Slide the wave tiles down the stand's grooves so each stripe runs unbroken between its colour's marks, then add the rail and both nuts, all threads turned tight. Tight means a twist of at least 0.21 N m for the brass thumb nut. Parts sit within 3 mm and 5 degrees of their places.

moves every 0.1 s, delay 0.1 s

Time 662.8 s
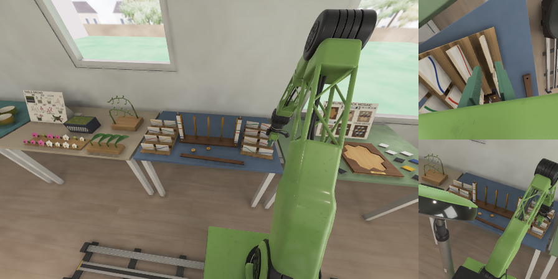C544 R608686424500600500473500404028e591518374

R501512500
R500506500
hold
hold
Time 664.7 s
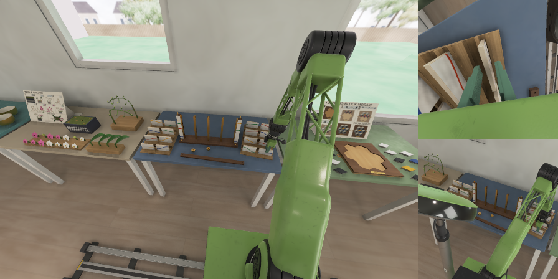C544 R608701425500600500475500403028e595531384

hold
hold
hold
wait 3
R500493500
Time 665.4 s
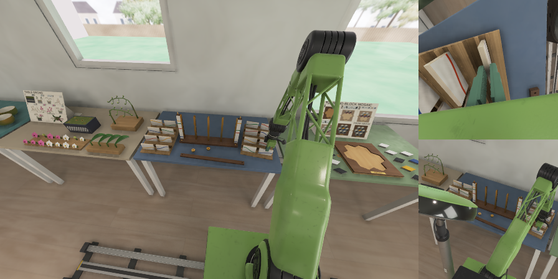C544 R609702425500600500475500403010e595531384

R500485500
R500476500
R499469500
R496458502
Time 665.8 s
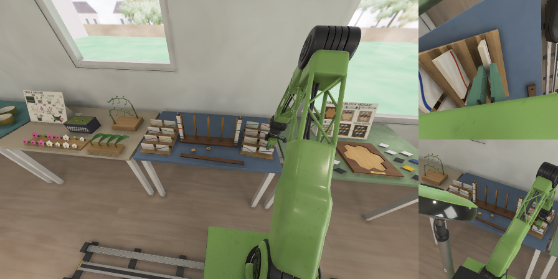C544 R608696425500600500475500403010e594526381

R491450504
R484449508
R477452510
R471457513500499500500
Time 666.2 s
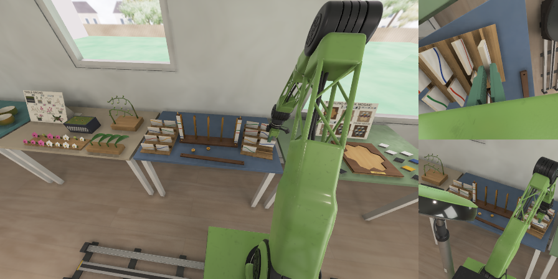C544 R605676427500600500475500403010e588513370

R466461515
R462466516500499500500
R459468516500498500500
R457471516
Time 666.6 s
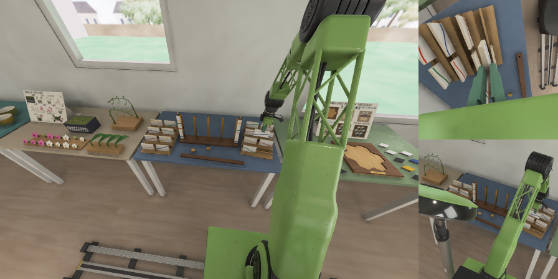C544 R590659433501600500476500403010e576504363

R456472517500498501500
R455475517500498501500
R455475517500497500500
R454476516500497500500
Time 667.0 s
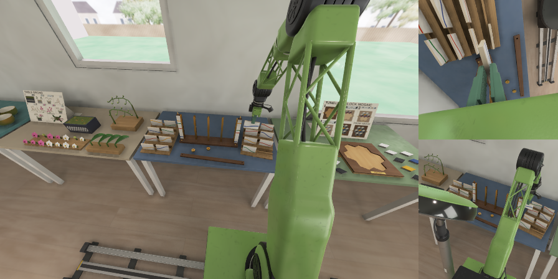C544 R571646440500600500479500402010e563500359

R454478517500497500500
R453479517
R452480517500497501500
R452481517500497501500
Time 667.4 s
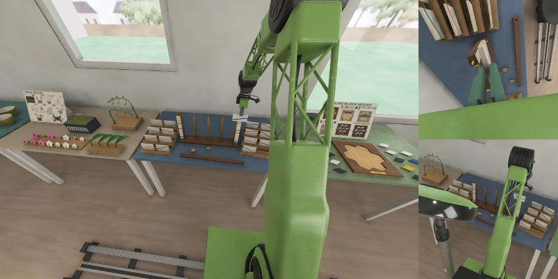C544 R551636447501600500483500401010e552499358

R452483518500497500500
R451489519500497500500
R451495519
R455507517
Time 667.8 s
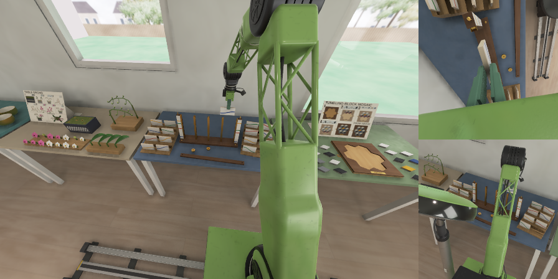C544 R530629454501600500488500401010e541501360

R462517514501499500500
R477521509
R490516504
R499509500500500501500
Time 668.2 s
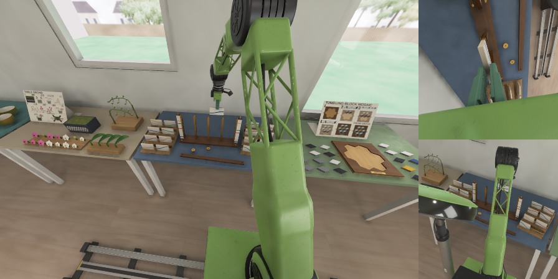C544 R514635460501600500489500401010e532507366

R500503500
hold
hold
hold
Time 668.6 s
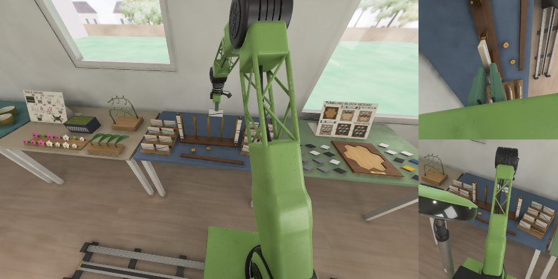C544 R513637460500600500489500401010e531508367

R500503499
R500506499501500500500
R500509500
R500510499
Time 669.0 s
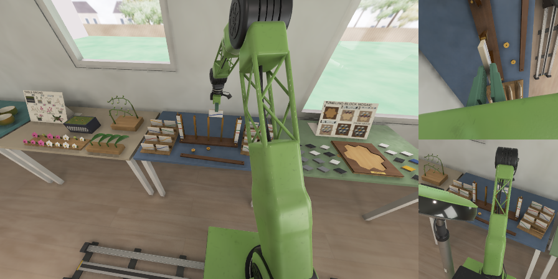C544 R513639460500600501489501401010e531508368

R500516500
R500523500
R500536500501500500500
R500545500502500500500
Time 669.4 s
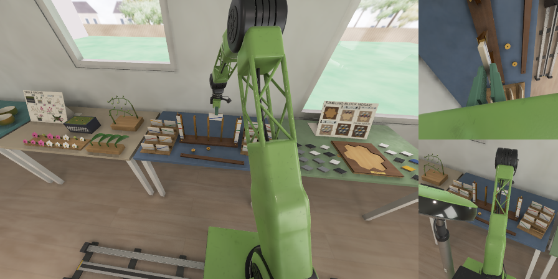C544 R513648460500600501489501401010e531511371

R500550501504500499500
R500552501507500499500
R500552501
R500552501
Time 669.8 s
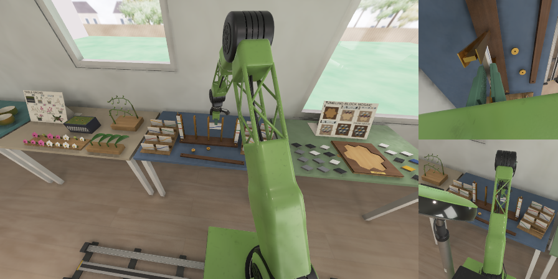C544 R513670460501600508489508401010e528519379

R500552501501500500500
R500548500
R500539500
R500529500
